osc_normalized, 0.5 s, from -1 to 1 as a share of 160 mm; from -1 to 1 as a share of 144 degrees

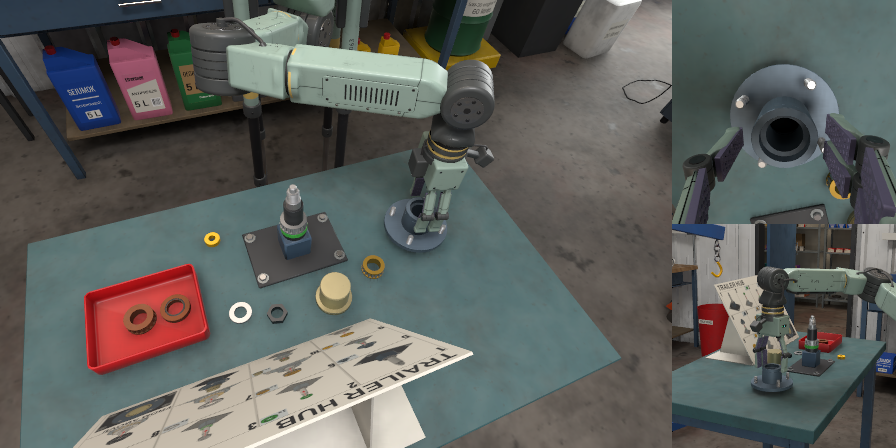R 683 176 74, 0 0 -100, 100 -2 0, 73. Base. Camera 1106 -88 642, -57 14 -81, 15 99 7

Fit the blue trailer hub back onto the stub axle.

[-0.001, 0.001, -0.040, 0.000, 0.000, 0.000, -0.22, 0.000, 0.000, 0.000]
